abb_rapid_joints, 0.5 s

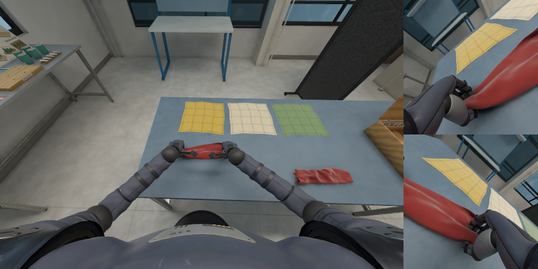R joints 14 28 -48 100 -2 -64 56, 487 -132 15, 4 0 -100, 100 -1 4, 27, tips 16 28 123, 21 70 125, 4 72 125, -13 70 122, -28 72 109. L joints 11 22 -42 98 -4 -63 47, 497 118 14, 4 0 -100, -100 2 -4, 26, tips 15 -30 123, 21 -69 125, 4 -72 125, -12 -69 122, -28 -71 109. Torso joints 834. Base. Head 0 54. Camera 121 0 716, 58 0 -81, 0 -100 0
T_ROB_R: MoveAbsJ [14.4,28.0,-48.4,100.2,-2.4,-63.7,55.8], vmax, fine, tool0;
T_ROB_R: g_MoveTo 27.5;
T_ROB_R: Set_thumb [15.5,28.2,123.2];
T_ROB_R: Set_index [21.2,69.6,124.9];
T_ROB_R: Set_middle [4.1,71.8,124.7];
T_ROB_R: Set_ring [-12.6,69.8,121.7];
T_ROB_R: Set_little [-27.6,71.9,109.4];
T_ROB_L: MoveAbsJ [11.5,21.6,-41.5,97.7,-3.8,-62.7,46.9], vmax, fine, tool0;
T_ROB_L: g_MoveTo 25.8;
T_ROB_L: Set_thumb [15.5,-29.7,122.6];
T_ROB_L: Set_index [21.0,-69.0,124.9];
T_ROB_L: Set_middle [4.0,-72.0,124.7];
T_ROB_L: Set_ring [-12.4,-69.3,121.8];
T_ROB_L: Set_little [-27.6,-71.1,109.4];
Set_torso [834.0];
Set_base [0.0,0.0,0.0];
Set_head [0.0,54.3];

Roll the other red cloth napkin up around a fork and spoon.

T_ROB_R: MoveAbsJ [13.8,27.8,-48.2,99.7,-4.4,-62.4,56.9], vmax, fine, tool0;
T_ROB_R: g_MoveTo 14.2;
T_ROB_R: Set_thumb [15.5,34.6,122.2];
T_ROB_R: Set_index [21.2,62.8,124.7];
T_ROB_R: Set_middle [4.1,66.5,124.7];
T_ROB_R: Set_ring [-12.6,63.0,121.7];
T_ROB_R: Set_little [-27.7,65.0,109.4];
T_ROB_L: MoveAbsJ [11.1,21.5,-41.5,97.5,-5.3,-61.3,47.6], vmax, fine, tool0;
T_ROB_L: g_MoveTo 14.2;
T_ROB_L: Set_thumb [15.4,-35.7,121.9];
T_ROB_L: Set_index [20.9,-62.8,124.7];
T_ROB_L: Set_middle [4.0,-66.2,124.5];
T_ROB_L: Set_ring [-12.4,-63.2,121.8];
T_ROB_L: Set_little [-27.7,-65.3,109.4];
Set_head [-0.1,54.3];
